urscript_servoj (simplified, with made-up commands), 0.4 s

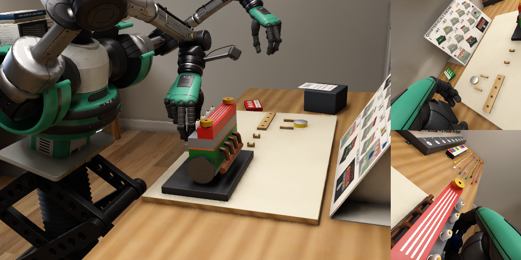R joints 147 7 -115 108 120 -101 170, 401 -40 915, 1 -1 -100, 6 -100 1, 28, tips 15 24 124, 24 67 125, 6 67 125, -10 43 56, -22 42 50. L joints 141 94 -96 96 107 -87 -25, 458 472 1022, 0 0 -100, -86 51 0, 35, tips 16 -22 124, 23 -72 125, 6 -72 125, -9 -40 66, -21 -39 60. Torso joints 143. Base. Camera 759 -907 1256, -35 87 -34, 93 36 -6
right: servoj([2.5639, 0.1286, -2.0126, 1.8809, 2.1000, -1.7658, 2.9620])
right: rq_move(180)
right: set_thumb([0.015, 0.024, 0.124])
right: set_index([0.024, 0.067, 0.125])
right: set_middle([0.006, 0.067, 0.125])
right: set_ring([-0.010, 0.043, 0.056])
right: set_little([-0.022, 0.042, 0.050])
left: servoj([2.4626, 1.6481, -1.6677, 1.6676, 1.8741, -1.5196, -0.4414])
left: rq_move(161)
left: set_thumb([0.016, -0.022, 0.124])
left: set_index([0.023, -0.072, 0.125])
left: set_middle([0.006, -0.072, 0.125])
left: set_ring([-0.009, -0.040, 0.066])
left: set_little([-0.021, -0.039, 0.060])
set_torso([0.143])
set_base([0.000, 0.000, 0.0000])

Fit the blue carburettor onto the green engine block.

right: servoj([2.5658, 0.1172, -2.0298, 1.8825, 2.1018, -1.7447, 2.9615])
right: rq_move(222)
right: set_thumb([0.017, 0.050, 0.116])
right: set_index([0.022, 0.055, 0.122])
right: set_middle([0.006, 0.054, 0.120])
right: set_ring([-0.010, 0.043, 0.055])
right: set_little([-0.021, 0.042, 0.050])
left: servoj([2.4616, 1.6478, -1.6688, 1.6677, 1.8740, -1.5183, -0.4415])
left: rq_move(162)
left: set_ring([-0.010, -0.040, 0.066])
set_base([0.000, 0.000, 0.0004])
